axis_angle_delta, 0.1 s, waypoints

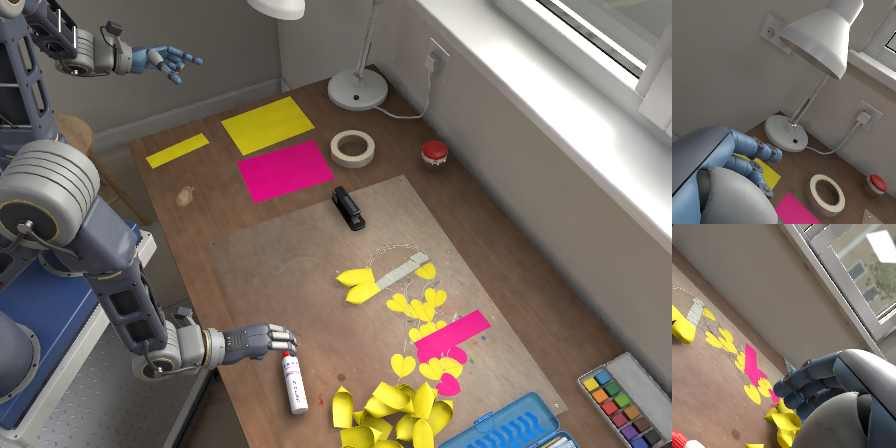R 644 54 855, 37 27 -89, 76 47 46, 50, tips 12 8 104, 18 71 106, 3 71 105, -10 71 102. L 287 500 1046, 95 -3 -33, 6 -97 24, 61, tips 13 11 103, 13 -89 104, 5 -37 63, -9 -33 55. Camera 887 -334 1794, -19 58 -79, 95 31 0

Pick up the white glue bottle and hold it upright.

right position: 0.8 0.5 -3.3; rotation: -0.77 0.61 0.18 5.6; thumb: 0.0 0.0 0.0; index: 0.0 0.0 0.0; ring: 0.0 0.0 0.0
left position: 0.0 0.0 0.0; rotation: 0.17 -0.82 -0.54 0.1; gripper: 6.1; thumb: 0.0 0.0 0.0; index: 0.1 0.0 0.0; middle: 0.0 0.0 0.0; ring: 0.0 0.0 0.0
